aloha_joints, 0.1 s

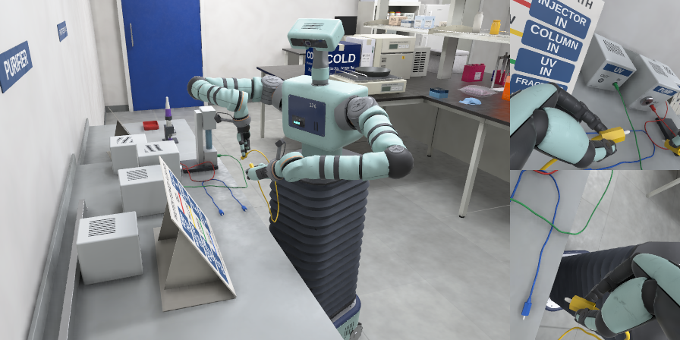R joints 87 51 -69 123 -105 108 16, 330 -75 1053, 25 40 -88, -75 -50 -44, 2, tips 14 29 104, 14 50 105, 6 37 53. L joints 57 67 -62 114 -63 34 -149, 404 57 1055, -50 -82 -29, -85 41 33, 3, tips 14 -28 104, 15 -48 105, 5 -38 53. Torso joints 296. Base. Camera 1218 1000 1582, -61 -69 -39, -76 66 1
[0.992, 1.163, -1.077, 1.993, -1.101, 0.598, -2.599, 0.03, 0.014, -0.028, 0.104, 0.015, -0.048, 0.105, 0.005, -0.038, 0.053, 1.524, 0.893, -1.210, 2.149, -1.833, 1.877, 0.278, 0.02, 0.014, 0.029, 0.104, 0.014, 0.050, 0.105, 0.006, 0.037, 0.053, 0.296, 0.000, 0.000, 0.000]

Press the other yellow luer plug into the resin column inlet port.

[0.976, 1.249, -1.048, 2.033, -1.027, 0.635, -2.636, 0.00, 0.017, -0.043, 0.099, 0.016, -0.033, 0.099, 0.005, -0.038, 0.053, 1.513, 0.944, -1.140, 2.177, -1.809, 1.817, 0.187, 0.00, 0.014, 0.033, 0.103, 0.014, 0.045, 0.104, 0.006, 0.037, 0.053, 0.296, 0.000, 0.000, 0.000]
